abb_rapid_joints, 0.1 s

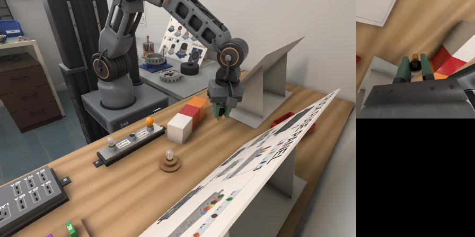R joints -18 25 99 0 58 -125, 499 142 954, -2 0 -100, -61 -79 2, 24. Torso joints 463. Base. Camera 765 -315 1283, -58 57 -58, 69 72 2
MoveAbsJ [-17.8,24.6,98.5,0.2,58.1,-124.7], vmax, fine, tool0;
g_MoveTo 24.1;
Set_torso [462.8];
Set_base [0.0,0.0,0.0];

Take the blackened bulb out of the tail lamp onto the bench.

MoveAbsJ [-18.1,28.0,100.0,0.1,52.9,-124.3], vmax, fine, tool0;
g_MoveTo 18.2;
